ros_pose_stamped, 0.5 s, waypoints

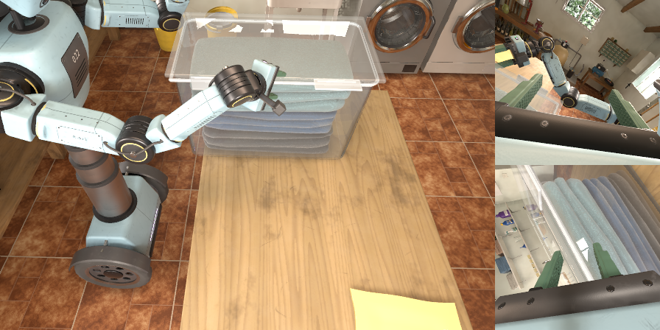R 676 -116 1157, 49 70 -52, -30 -42 -86, 51. L 408 59 1338, 7 -100 -7, -94 -9 34, 110. Camera 610 -854 1732, -1 63 -78, 100 2 1
right_pose: {position: {x: 0.6759, y: -0.1165, z: 1.1568}, orientation: {x: -0.830, y: 0.264, z: -0.144, w: 0.470}}
right_gripper: {position: 0.0508}
left_pose: {position: {x: 0.4081, y: 0.0591, z: 1.3380}, orientation: {x: 0.612, y: -0.401, z: 0.412, w: 0.544}}
left_gripper: {position: 0.1100}

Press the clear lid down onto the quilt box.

right_pose: {position: {x: 0.6859, y: -0.1368, z: 1.1881}, orientation: {x: -0.796, y: 0.316, z: -0.183, w: 0.483}}
right_gripper: {position: 0.0287}
left_pose: {position: {x: 0.4089, y: 0.0592, z: 1.3378}, orientation: {x: 0.612, y: -0.400, z: 0.412, w: 0.544}}
